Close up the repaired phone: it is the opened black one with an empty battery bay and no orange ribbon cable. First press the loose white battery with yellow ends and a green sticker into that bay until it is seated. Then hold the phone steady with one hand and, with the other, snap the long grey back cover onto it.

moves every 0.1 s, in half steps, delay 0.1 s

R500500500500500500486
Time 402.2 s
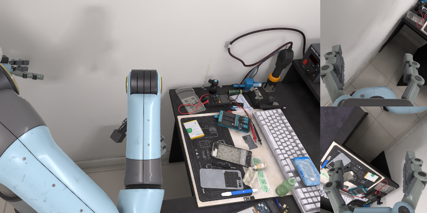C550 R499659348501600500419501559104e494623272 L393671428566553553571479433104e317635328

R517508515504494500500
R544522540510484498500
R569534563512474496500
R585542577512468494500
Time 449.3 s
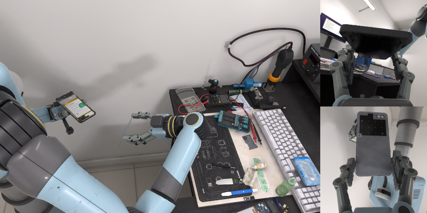C550 R486675371413541527481523404070e494664289 L430696405567435463437478426071e348690376

R460490512516506563500
R466494511518508564500
R468498509518508564500
R468504511519510562500
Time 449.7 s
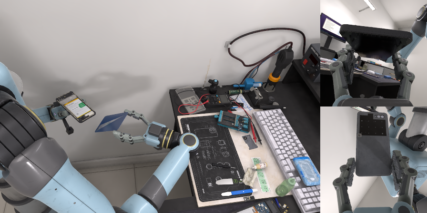C550 R478673374406492533466522409070e483674292 L430696405567435463437478426071e348690376

R466512513519514560500
R466522513519516560500
R464534510517520559500
R457556513513524557500
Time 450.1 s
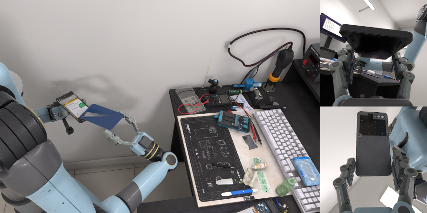C550 R471677376424447538448515416070e466684297 L430696405567435463437478426071e348690376

R449570516508526550500
R445558526503518533500
R446536534500508512500
R454520535500500502500
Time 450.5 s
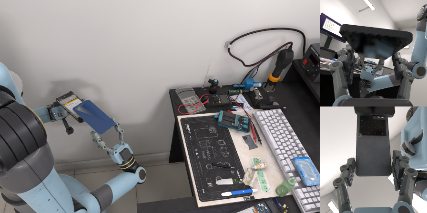C550 R460690381451424544433501426070e445690304 L430696405566435463437478426071e348690376

R465514527
R481506515
hold
R500498500500500498500
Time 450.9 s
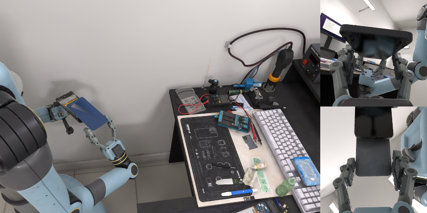C550 R454692386451424544433500426070e440690310 L430696405566435463437478426071e348690376

hold
R498500502
R488504510
R477508519
R475510520500498500500
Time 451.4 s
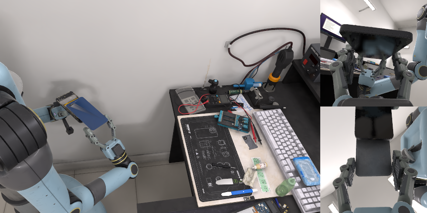C550 R453693387451424543433501426070e440690310 L430696405567435463437478426071e348690376

R477510517
R484512512
R489512506500500500518
hold
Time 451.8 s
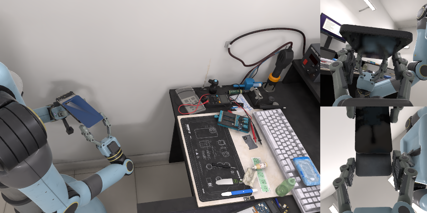C550 R449695390451424543434501425070e438690315 L430696405566435463437478426071e348690376

hold
hold
hold
hold
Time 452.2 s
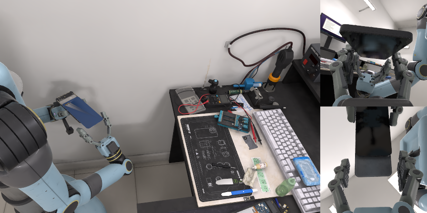C550 R448696391451424543434501425088e438690316 L430696405567435463437478426071e348690376

R520518479488490502500
R539534460470480507500
R539532460449464514503
R525520472430452521500
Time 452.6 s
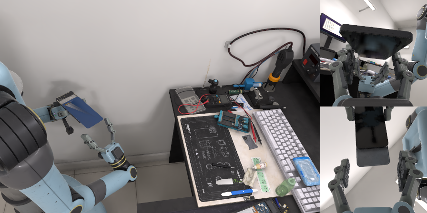C550 R452700387449428547439491421088e442690312 L430696406567435463437478426071e348690376

R515508482421448528500
R514498488418452533500
R511492496415454535500
R508488499415458535500
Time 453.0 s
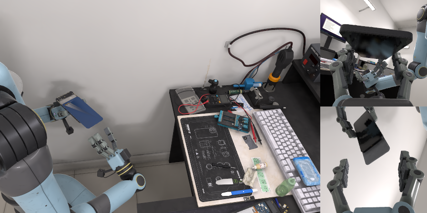C550 R457702382440451564481431430091e445688296 L430696405566435463437478426071e348690376

R508484501413464537500
R506480501411468536500
R504476501411472536500
R504472503409478536500
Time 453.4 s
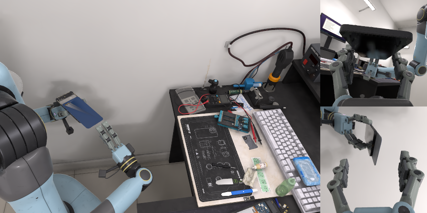C550 R458698382432479570516402487091e450684284 L430696405566435463437478426071e348690376

R502470502407486536500
R500468502405492536500
R498464502405500536500
R497462504406508534500
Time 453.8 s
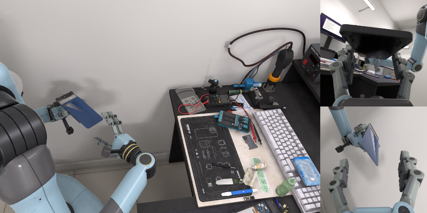C550 R458692383427510567538424553091e459678276 L430696405566435463437478426071e348690376

R495460505406518534500
R488458512412524533500
R462468533431524525500
R439478553455522517500
